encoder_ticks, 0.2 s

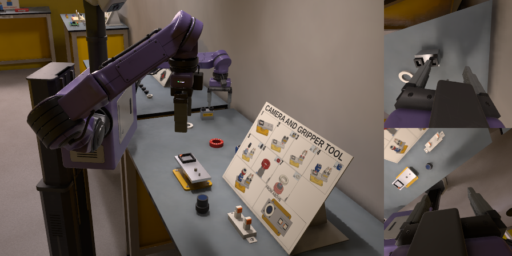R joints 170 65 50 106 14 -155 104, 359 -333 349, 0 0 -100, 0 -100 0, 94. L joints 151 91 33 97 51 115 -121, 433 528 73, 0 1 -100, 100 0 0, 80. Torso joints 694. Base. Camera 457 -1241 723, -8 91 -40, 100 9 1
3978,2786,2618,3256,2207,289,3236,94,3771,3081,2418,3152,2631,3359,667,80,694,0,0,2048

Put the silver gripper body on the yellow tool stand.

3980,2787,2618,3257,2208,289,3237,94,3783,3139,2469,3185,2531,3466,661,80,694,0,0,2048
